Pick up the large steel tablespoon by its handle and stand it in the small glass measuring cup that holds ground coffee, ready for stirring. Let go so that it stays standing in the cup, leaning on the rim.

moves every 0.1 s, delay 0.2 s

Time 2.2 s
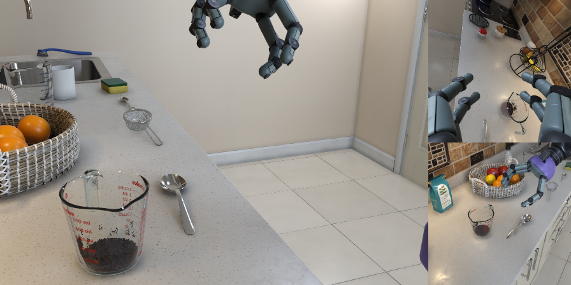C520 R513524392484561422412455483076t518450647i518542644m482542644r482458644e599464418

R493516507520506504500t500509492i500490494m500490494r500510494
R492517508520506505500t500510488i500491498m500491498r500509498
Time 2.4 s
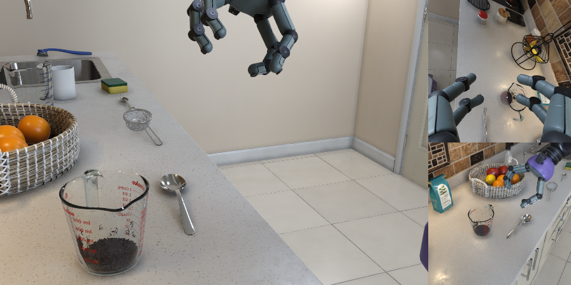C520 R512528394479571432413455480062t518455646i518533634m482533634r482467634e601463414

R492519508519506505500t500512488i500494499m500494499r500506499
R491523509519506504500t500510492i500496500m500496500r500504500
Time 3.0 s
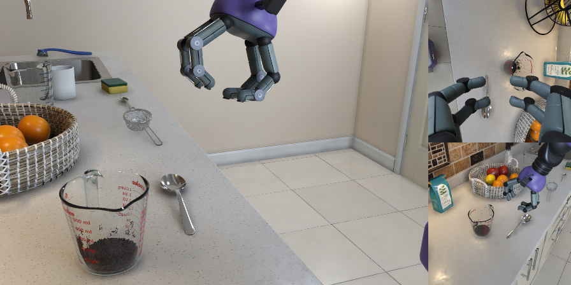C520 R505543401465590473414458472034t518473631i518523631m482523631r482477631e605461405

R485544513516506499500
R486546513514506497500
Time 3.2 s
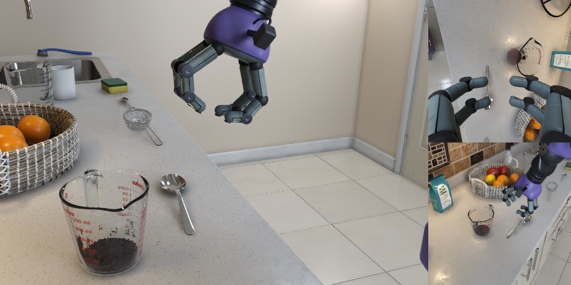C520 R502552405463592488413461470030t518477631i518523631m482523631r482477631e603461405

R487548512512506493500
R488547511510505490500
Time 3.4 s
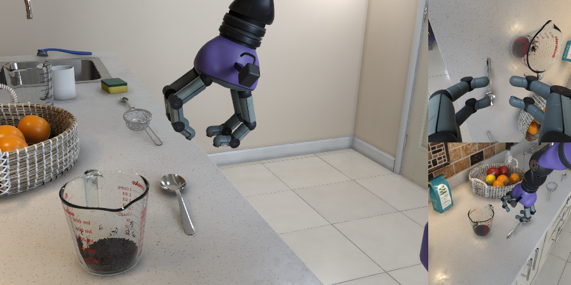C520 R499562408464593500411465470029t518477631i518523631m482523631r482477631e597463408

R490543510508505488500e453523506
R493536507506505487500
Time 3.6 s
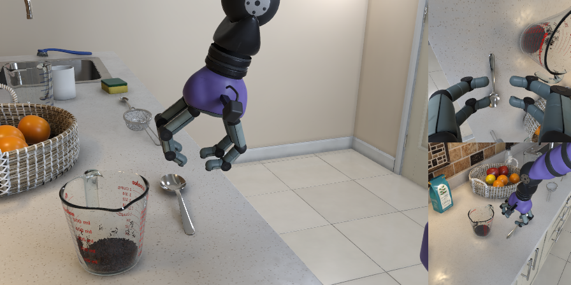C520 R496572411470595509408473471029t518477631i518523631m482523631r482477631e587466409

R495526504505504488500
R497517501504503490500
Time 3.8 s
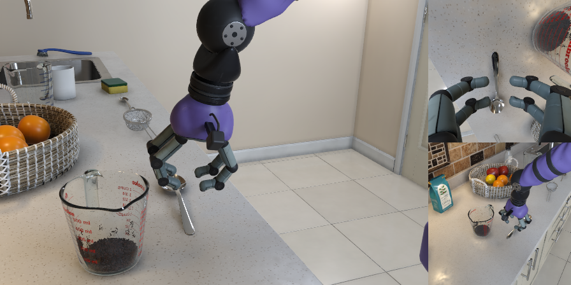C520 R494579413477596514406481472029t518477631i518523631m482523631r482477631e577471411

R499510500502503493500
R500506501501502495500
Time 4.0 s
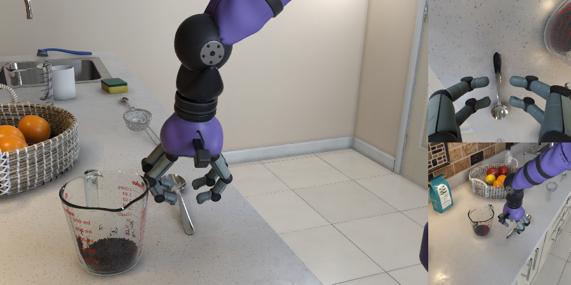C520 R493587414489598518403493475029t518477631i518523631m482523631r482477631e569476411

hold
hold
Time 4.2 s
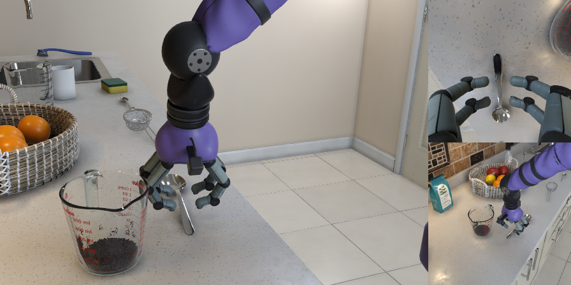C520 R493589414494598520403498477029t518477631i518523631m482523631r482477631e565479411

hold
R500507501500499500500
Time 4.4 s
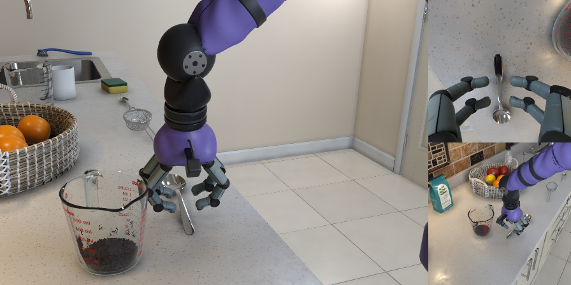C520 R493589414495598520403500478029t518477631i518523631m482523631r482477631e564480411

R500513501
R500513501500499499500
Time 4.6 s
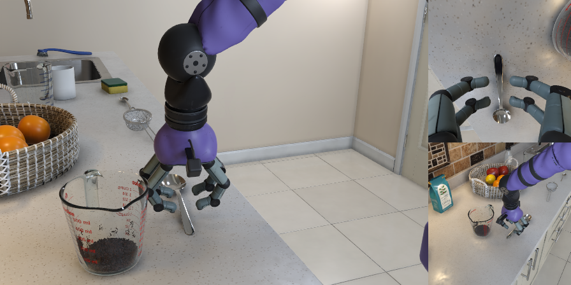C520 R493589414495598520403500477029t518477631i518523631m482523631r482477631e564480411

R500510500500498500500
R500507500
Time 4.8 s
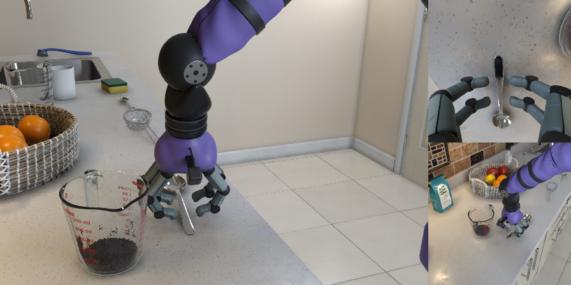C520 R493593414495598520403500477029t518477631i518523631m482523631r482477631e562481411

R500505500
hold
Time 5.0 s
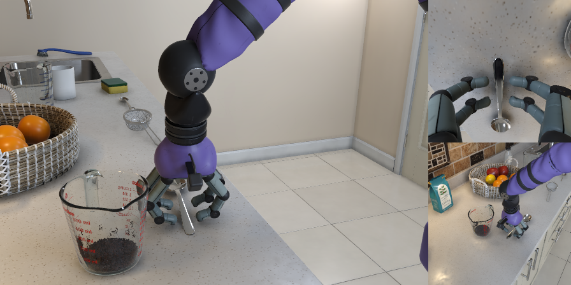C520 R493595414495598520403500475029t518477631i518523631m482523631r482477631e561482411

hold
Rt500502500i500497500m500497500r500503500
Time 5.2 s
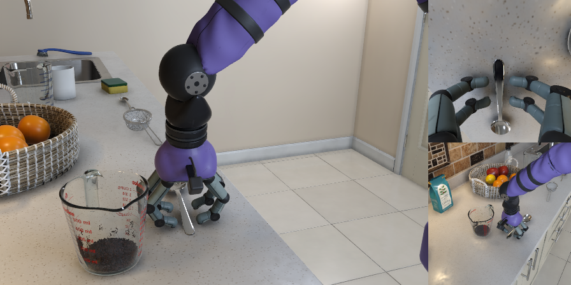C520 R493596414495598520403500475029t518477631i518523631m482523631r482477631e561482411

Rt500504500i500495500m500495500r500505500
Rm500495500r500505500
Rt500504500i500495500m500495500r500505500
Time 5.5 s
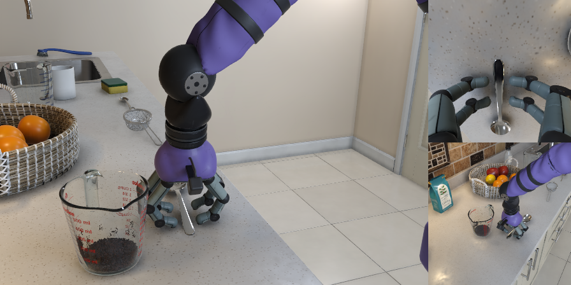C520 R493596414495598520403500475027t518478631i518521630m482522631r482478631e560482411

Rt500503500i500495500m500495500r500505500
Rt500503500i500495500m500495500r500505500
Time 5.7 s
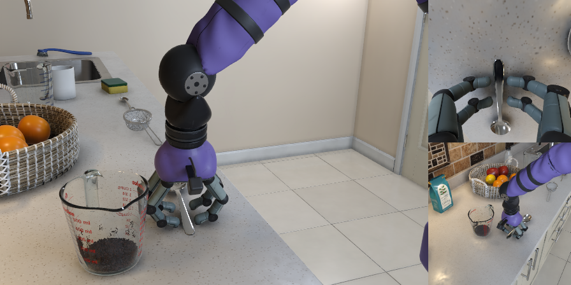C520 R493596414495598520403500475022t518481631i518519630m482519631r482481631e561482411

Rt500503500i500495500m500495500r500505500
Rt500504500i500495500m500495500r500505500
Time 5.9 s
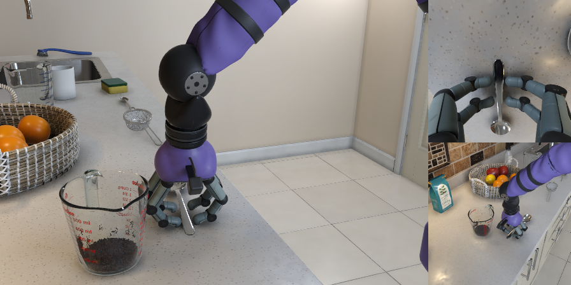C520 R493596414495598520403500475018t518482631i518516630m482516631r482484631e561482411

Rt500504500i500495500m500495500r500505500
Rt500501500i500501500m500495500r500501500
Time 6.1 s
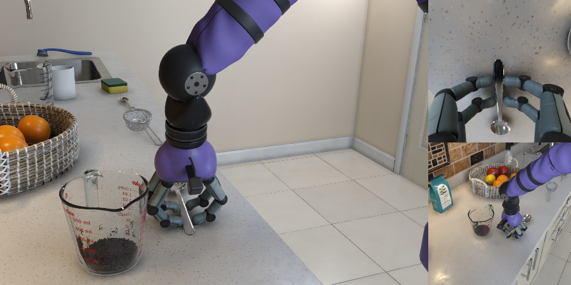C520 R493596414495598520403500475012t518485631i518513630m482513631r482487631e561482411

Ri500499499m500499499r500501499
Rt500503498i500494497m500495497r500506497
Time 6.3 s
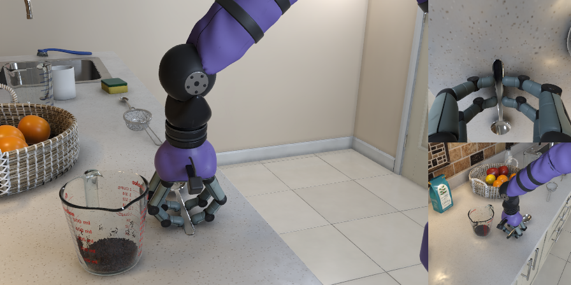C520 R493595414495598520403500475010t518486631i518512631m482511631r482489631e561482411

Rt500503498i500494497r500507496
Rt500504498i500494498
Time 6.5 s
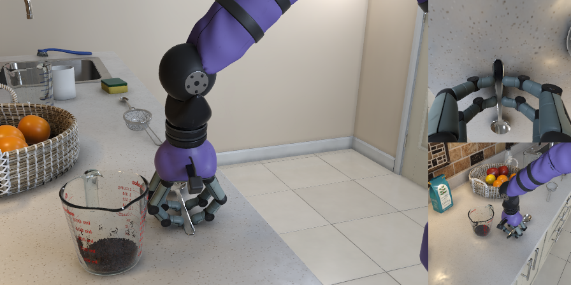C520 R493595414495598520403500475010t518486631i518512630m482510631r482488631e561482411

Rr500506498
Rt500502499
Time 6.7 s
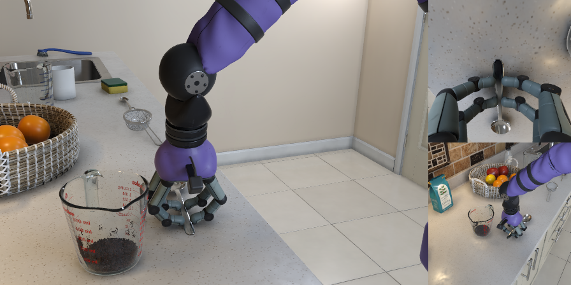C520 R493595414495598520403500475008t518487630i518511630m482509630r482490630e561482411

Ri500494497m500495498
hold
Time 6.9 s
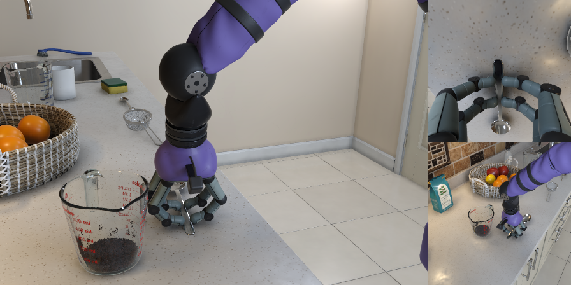C520 R493595414495598520403500475008t518487630i518511630m482509630r482490630e561482411

R500497500
R500491500500501500500
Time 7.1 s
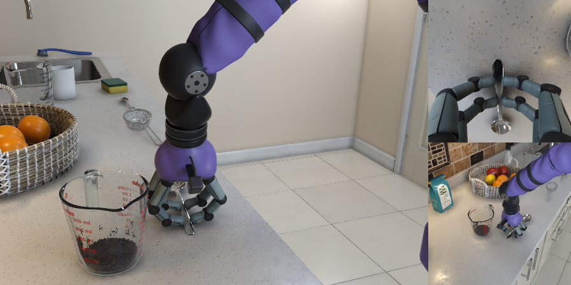C520 R493595414495598520403500475008t518487630i518511630m482510630r482490630e561482411

R499482499498502501500
R497473497496503502500
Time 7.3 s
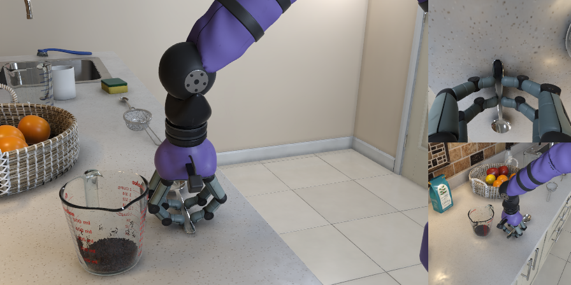C520 R493594414495598520403500475008t518487630i518511630m482509631r482490631e561482411

R495465494494505503500t500503498i500493496m500494496r500507496
R493460490491507504500
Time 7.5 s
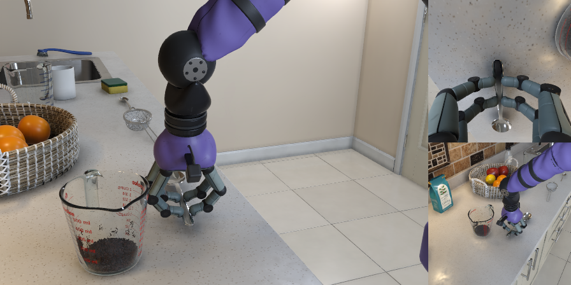C520 R493590414494598518403498477008t518487630i518511630m482509631r482490631e563481411

R489457486489509505500t500505498i500491495m500492495r500509495
R486456483488510505500
